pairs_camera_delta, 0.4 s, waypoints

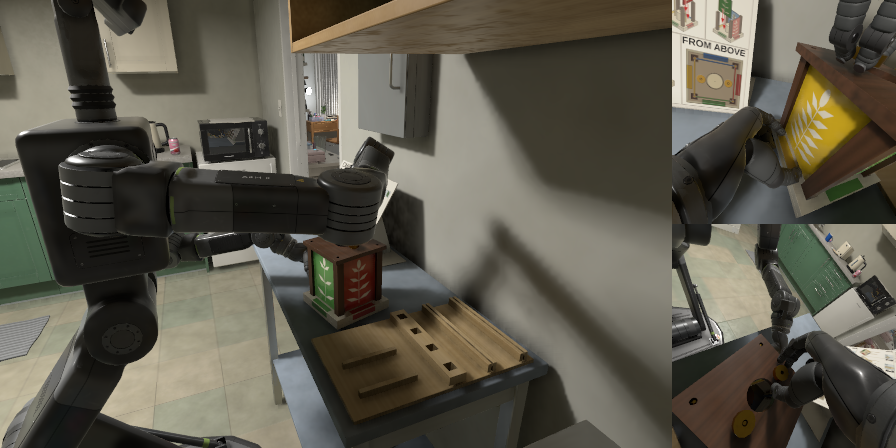R -2 19 948, 2 94 34, -78 -20 60, 32, tips 15 23 124, 23 70 125, 6 70 125, -10 40 66, -22 39 59. L -19 155 1033, 45 81 -37, -82 22 -52, 38, tips 17 -10 124, 16 -83 126, 6 -44 73, -10 -40 65, -21 -39 58. Base. Camera 540, -2 -94 -35

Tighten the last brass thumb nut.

R: position x=-1 y=-1 z=+2 rotation rx=-0.8 ry=-39.5 rz=-14.5 grip=-12 thumb thumb_x=+0 thumb_y=+6 thumb_z=+0 index index_x=+0 index_y=-7 index_z=+0 middle middle_x=+0 middle_y=-8 middle_z=+0 ring ring_x=+0 ring_y=+0 ring_z=+0 little little_x=+0 little_y=+0 little_z=+0 | L: position x=-1 y=+4 z=+2 rotation rx=+0.0 ry=-0.2 rz=+0.4 grip=+2 thumb thumb_x=-2 thumb_y=+1 thumb_z=+0 index index_x=-1 index_y=-1 index_z=+0 middle middle_x=+0 middle_y=+0 middle_z=-1 ring ring_x=+0 ring_y=+0 ring_z=+0 little little_x=+0 little_y=+0 little_z=+0 | base forward=+0 left=+0 turn_left=+0.0
